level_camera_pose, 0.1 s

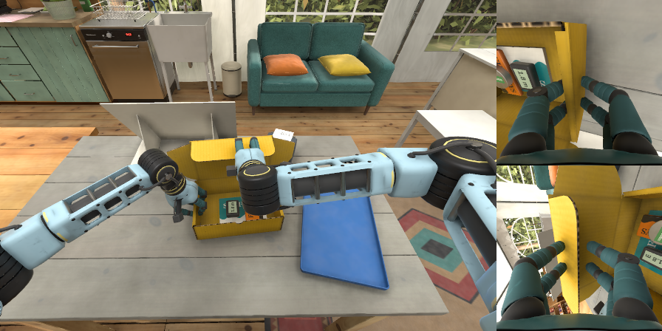R -3 395 422, -11 47 87, 6 88 -47, 29, tips 19 -27 131, 19 18 130, -19 18 131, -19 -28 131. L -155 566 377, 20 97 16, -97 22 -10, 2, tips 18 8 130, 19 -11 131, -19 -11 131, -19 8 130. Base. Head -6 46. Camera 1395, 1 71 70, 100 -1 0
R499599356489547587506588453029t500500500i500500500m500500500r500500500 L461641344520597516403522490002t500500500i500500500m500500500r500500500 B500500500 E500500

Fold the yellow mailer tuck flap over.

R499602356489548587507588452029t500501499i500502500m500502500r500502500 L461642344520597516403522490000t500478488i500541465m500541465r500471482
